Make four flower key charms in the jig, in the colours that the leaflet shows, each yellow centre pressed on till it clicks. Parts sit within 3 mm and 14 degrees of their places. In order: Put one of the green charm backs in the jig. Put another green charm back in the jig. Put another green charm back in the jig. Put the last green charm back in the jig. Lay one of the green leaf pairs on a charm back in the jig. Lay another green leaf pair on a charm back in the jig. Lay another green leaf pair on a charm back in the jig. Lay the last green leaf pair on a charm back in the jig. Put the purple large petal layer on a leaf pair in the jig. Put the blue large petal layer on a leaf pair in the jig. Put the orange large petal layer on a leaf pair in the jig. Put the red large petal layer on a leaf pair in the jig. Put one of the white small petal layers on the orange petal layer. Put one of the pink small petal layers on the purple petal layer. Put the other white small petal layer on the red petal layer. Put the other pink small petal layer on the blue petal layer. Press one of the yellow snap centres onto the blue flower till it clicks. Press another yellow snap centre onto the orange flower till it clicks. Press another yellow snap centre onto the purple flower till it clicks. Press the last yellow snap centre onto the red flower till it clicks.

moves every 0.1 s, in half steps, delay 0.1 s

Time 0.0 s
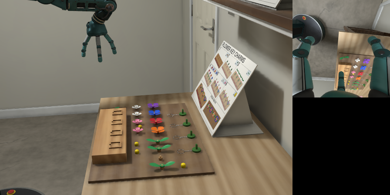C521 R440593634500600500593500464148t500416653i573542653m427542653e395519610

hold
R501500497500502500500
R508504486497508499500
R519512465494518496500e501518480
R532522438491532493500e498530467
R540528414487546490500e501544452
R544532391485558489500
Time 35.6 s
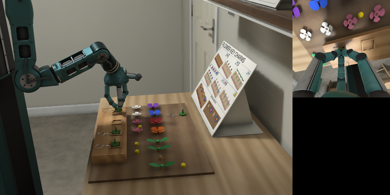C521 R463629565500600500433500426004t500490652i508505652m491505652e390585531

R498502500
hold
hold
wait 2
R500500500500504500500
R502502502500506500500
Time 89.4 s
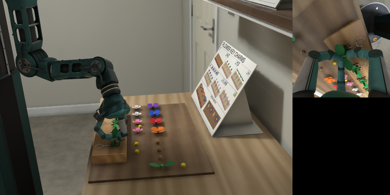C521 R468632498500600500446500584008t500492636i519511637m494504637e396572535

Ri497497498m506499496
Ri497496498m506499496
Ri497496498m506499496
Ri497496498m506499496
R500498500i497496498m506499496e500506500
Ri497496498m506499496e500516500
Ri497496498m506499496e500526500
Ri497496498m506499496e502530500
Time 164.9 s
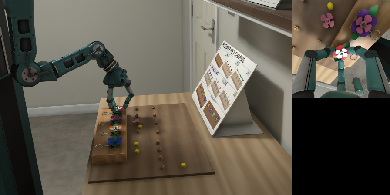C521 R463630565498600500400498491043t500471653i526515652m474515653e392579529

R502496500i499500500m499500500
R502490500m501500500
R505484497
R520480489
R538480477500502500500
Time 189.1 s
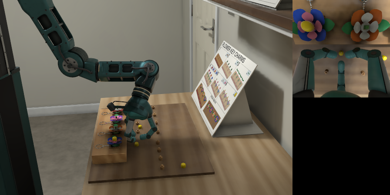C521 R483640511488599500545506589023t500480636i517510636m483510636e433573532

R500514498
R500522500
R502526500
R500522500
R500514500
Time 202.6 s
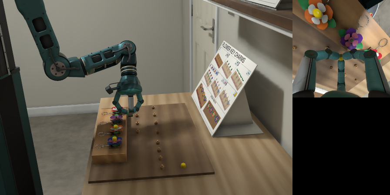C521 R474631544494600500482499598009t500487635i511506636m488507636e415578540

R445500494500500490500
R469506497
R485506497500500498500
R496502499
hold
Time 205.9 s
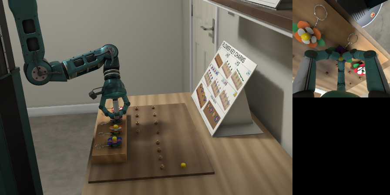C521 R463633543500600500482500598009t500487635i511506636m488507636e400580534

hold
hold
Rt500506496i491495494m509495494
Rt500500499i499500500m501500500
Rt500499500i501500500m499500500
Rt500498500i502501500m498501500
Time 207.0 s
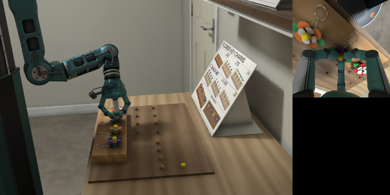C521 R463633543500600500482500598020t500481635i515509636m484509636e400580534

Rt500500501i501501501
R500498500
R500494500
R500488500
R500480498
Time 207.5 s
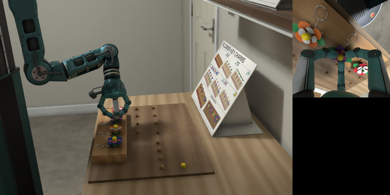C521 R463633543500600500482500598024t500480636i518510637m482510636e400580534

R505474493
R513474485500496500500
R527482467500490500500
R547490444500482500500
R561496425500476500500
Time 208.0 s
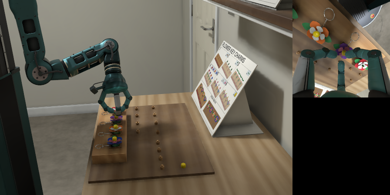C521 R467627538500600500477500597024t500480636i518510637m482510636e402580535

R571498414500472500500
R574500410500470498500
R574500410500470498500
R572500410498470498500
R574498410498470498500
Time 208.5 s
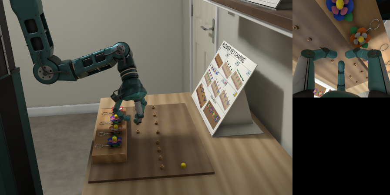C521 R485627516499600501454499589024t500480636i518510637m482510636e414579533

R574500410498470498500
R574500410500470498500
R574508410500470498500
R574516410499472496500
R571530412499472496500
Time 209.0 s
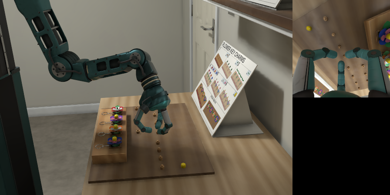C521 R504628493499600500432499574024t500480636i518510637m482510636e431573524

R568540419500474498500
R558546432500476498500
R545544447500482498500
R529536465500488498500
R516522482
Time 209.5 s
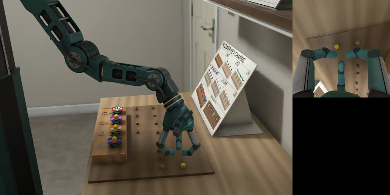C521 R518637476499600501420499560024t500480636i518510637m482510636e446563513

R507510494
R502504502498498498500
hold
hold
hold
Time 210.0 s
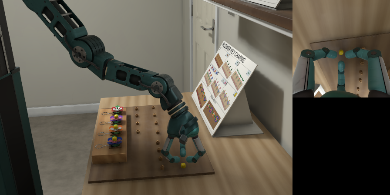C521 R520640474500600500418500557024t500480636i518510637m482510636e449560510

R500500500
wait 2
R500506500
R500516500
R502524500
R500526502
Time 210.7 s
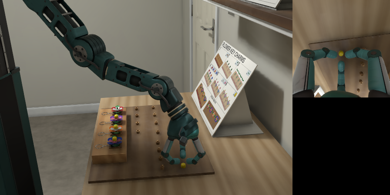C521 R520643474500600500418500557024t500480636i518510637m482510636e451558510

R502520502
R500516500
hold
hold
hold
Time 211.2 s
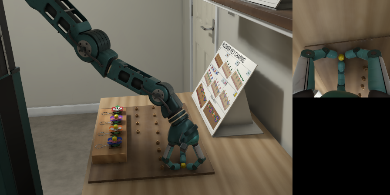C521 R520646474500600500418500557024t500480636i518510637m482510636e454555508

hold
Rt500505500i495497500m504498500
hold
Rt500505500m504498500
Rt500504500i495497500m504497500
Rt500504500i495497500m504498500
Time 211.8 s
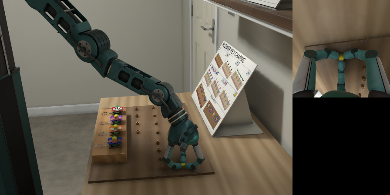C521 R520646474500600500418500557014t500485636i513508637m486508636e454555508

Rt500504500m504497500
Rt500501499i498499498m502499498
R500502502502500500500t500503497i495497495m506497495
Rt500505495i491495492m509495492
R500500500m508495494
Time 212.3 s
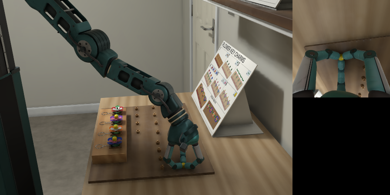C521 R520647474500600500418500557010t500487636i511506636m488507636e454555508

hold
hold
R500498500
R500496500
R497488505
R492476512
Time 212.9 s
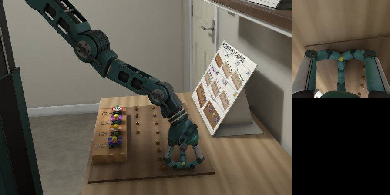C521 R520646474500600500418500557009t500487636i511506636m488507636e452557509

R480466531
R470456550
R458454567
R450450579
R443452591
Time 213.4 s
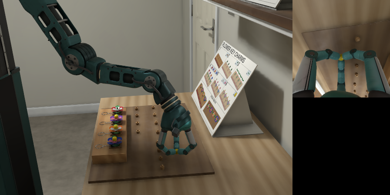C521 R513636485501600500418501557009t500487636i511506636m488507636e435571521

R441458595
R439470596
R439484596
R442494597
R441500595
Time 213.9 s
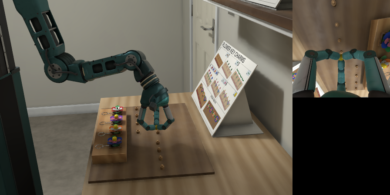C521 R498627509501600500418501557009t500487636i511506636m488507636e416578531

R441502595
R441502595
R441502595
R441502595
R441502595
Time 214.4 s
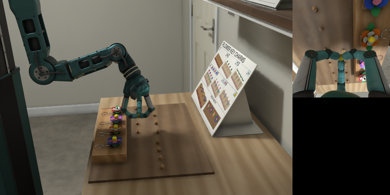C521 R483628534501600500418501557009t500487636i511506636m488507636e402580534

R441500595
R443502593
R448504588
R452508578
R463512562
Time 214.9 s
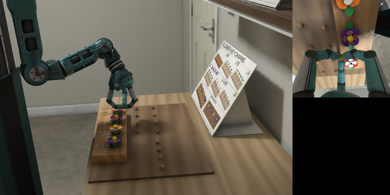C521 R468628557501600500418501557009t500487636i511506636m488507636e398580533

R473514545500500502500
R485512526
R492508512
hold
hold
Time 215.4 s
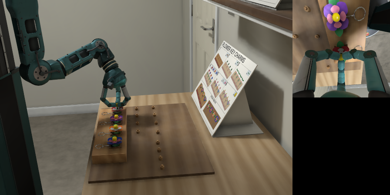C521 R463631565501600500418501557009t500487636i511506636m488507636e398580533

Rt500502499i495497496m505496496
Rm505496496
Rm505496496
hold
hold
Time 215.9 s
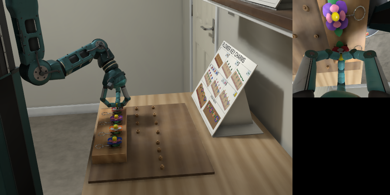C521 R463631565500600500418500557010t500487636i511506636m488507636e398580533

hold
R500502502
hold
R500504502
R500506500
R500508500
R500506498
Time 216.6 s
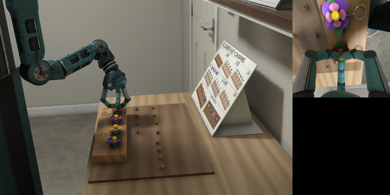C521 R463632565500600500418500557010t500487636i511506636m488507636e398580533

R500506500
hold
hold
Rm505496495
Rm505496495
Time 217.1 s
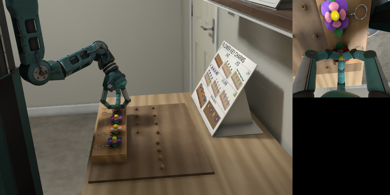C521 R463633565500600500418500557010t500487636i511506636m488507636e398580533

Rt500503498m506495495
R500504500t500506496i491494493m509493493
R500506500t500507496i490494492m511492492
R500510500t500507496i489493491m512492491
R500514500t500508495i487492489m513491489
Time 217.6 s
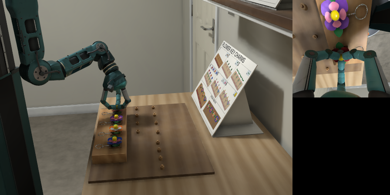C521 R463633565501600500418500557009t500487635i511506636m488507636e398580533

R500516500t500510494i486491488m515490488
R500518500i485491487m515490487
R500518500t500510494m515490488
Rt500511493
R500512500
R500508500
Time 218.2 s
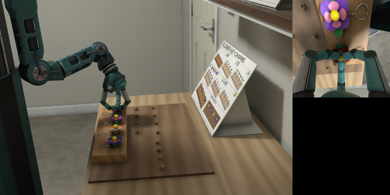C521 R463634565501600500418501557010t500487635i511506635m488507635e398580533

R500504500
R500498500
hold
hold
Rt500509493i486492489m514492489
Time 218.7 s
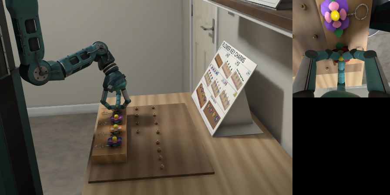C521 R463633565500600500418500557009t500487635i511506636m488507635e398580533

Rt500504497i494496496m506496496
Rt500499500i501500500m500500501
Rm499501500
R500500500t500498500i502501500m498501500
Rt500497500i502501499m498501499
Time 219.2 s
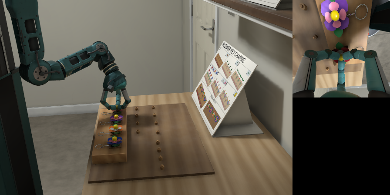C521 R463633565500600500418500557012t500486635i512507636m487508636e398580533

Rt500495500i505503500m496502500
Rt500495500m496502500
Rt500496501m497502501
hold
hold
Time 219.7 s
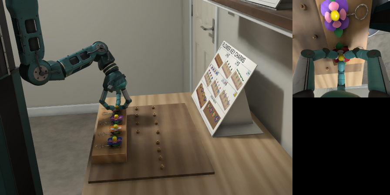C521 R463633565500600500418500557023t500480636i517510636m483510636e398580533

R500496500
R500490500i501500500
R500480500
R500472500
R500474500
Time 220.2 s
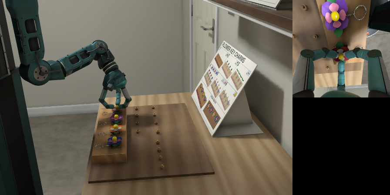C521 R463630565500600500418500557024t500479636i517510636m483510636e398580533

R500482500
R500490500
hold
hold
hold
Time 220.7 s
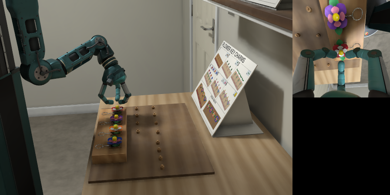C521 R463627565500600500418500557024t500479636i518510636m483510636e399580533

R500496502t500496500i504502500m496502500
R499490506500498500500t500490500i509505500m491505500
R497476513500496500500t500487504i513508506m487508506
R497460521500492500500t500486510i513507511m487508511
R494444528500490500500t500482515i513507513m487507513
R493438532500488500500t500481512i516509511m484509511
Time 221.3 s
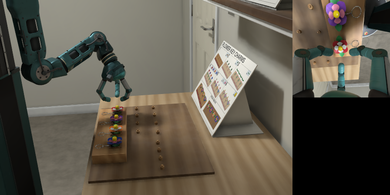C521 R462621569501600500416500554055t500464643i531518644m469518644e401580535

R492438537500488502500t500485506i513508506m487508506
R492444537500486502500
R492460537500486500500t500497500
R491476535500486500500t500499500
R491488535500488502500
